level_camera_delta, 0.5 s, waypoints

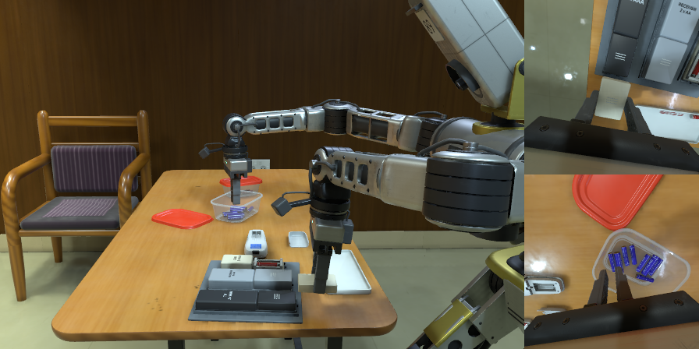R -75 373 1269, 0 100 0, -24 0 97, 14. L 100 374 768, -10 99 1, 4 0 100, 45. Base. Camera 438, 0 23 97, 100 0 0

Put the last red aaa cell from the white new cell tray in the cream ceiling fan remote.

R573475404500442500500 L500500500500500500490 B500500500
